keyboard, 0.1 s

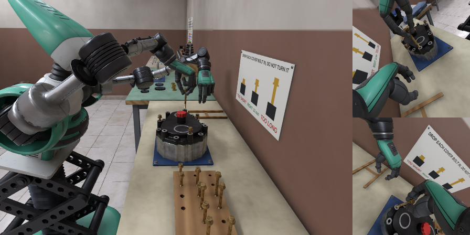R 41 237 860, 5 100 0, 100 -5 3, 2, tips 15 37 124, 24 55 125, 7 54 125, -10 41 64, -21 39 58. L 124 311 993, -1 100 2, -3 -2 100, 30, tips 15 -24 124, 24 -69 125, 6 -69 125, -10 -40 66, -21 -39 60. Base. Camera 429, 0 38 92, 100 -1 0

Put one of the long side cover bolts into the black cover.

R> f2 x2
